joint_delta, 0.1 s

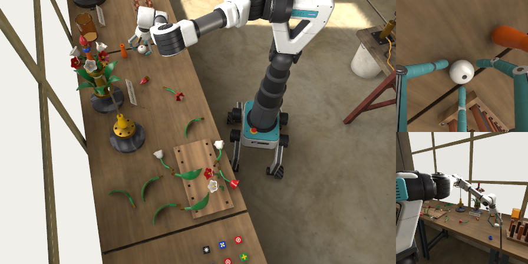R joints 98 44 114 121 115 48 138, -67 -733 23, -22 -23 -95, -63 -70 32, 61, tips 0 -36 199, 32 18 200, -32 19 200. Torso joints 401. Base. Camera 1117 -301 1289, -49 -5 -87, -12 99 1

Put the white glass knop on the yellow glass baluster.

R499500501500501499499490t500505500i495497500m505497500 B500500500
